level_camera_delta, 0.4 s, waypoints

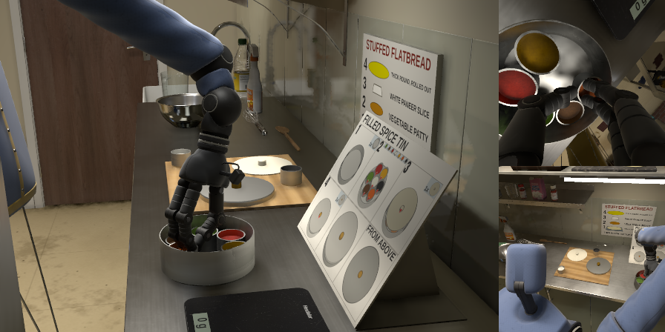R -118 496 1088, -24 93 -27, -63 -36 -69, 6, tips 0 -18 176, 15 10 178, -15 9 177. Base. Camera 560, 0 30 95, 100 1 0

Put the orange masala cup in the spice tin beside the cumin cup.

R500510500500500500494t500511496i500492497m500491496 B500500500
